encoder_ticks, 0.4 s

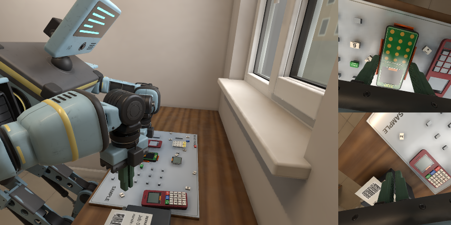R joints 135 59 -90 114 -82 96 -94, 478 -289 114, 0 0 -100, 52 86 0, 6. L joints 114 12 -81 102 82 -99 87, 449 -8 33, -1 0 -100, 2 100 0, 60. Torso joints 280. Base. Camera 613 -682 460, -8 94 -34, 99 10 4
3579,2719,1023,3342,1115,3136,981,6,3348,2189,1128,3208,2979,925,3038,60,280,0,0,2048

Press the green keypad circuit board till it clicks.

3579,2719,1023,3342,1115,3136,981,8,3350,2189,1131,3209,2982,922,3039,20,280,0,0,2048
